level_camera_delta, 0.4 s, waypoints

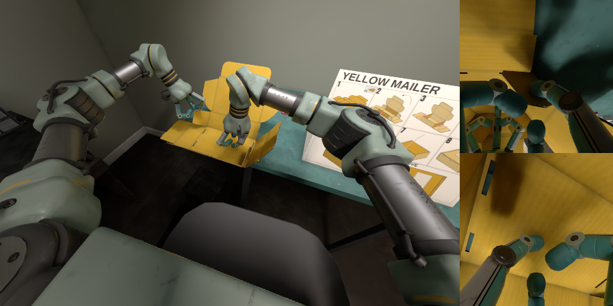R 15 426 414, -8 100 4, -91 -9 41, 10, tips 0 2 146, 16 9 108, -16 9 108. L -137 384 555, 48 88 -6, -19 17 97, 11, tips 0 1 148, 17 -9 109, -17 -10 109. Base. Head 17 49. Camera 443, 0 75 66, 100 0 0

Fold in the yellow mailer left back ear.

R500512499499500499511t500480509i500500500m500500500 L557496472495425510500t500497498i500500500m500500500 B500500500
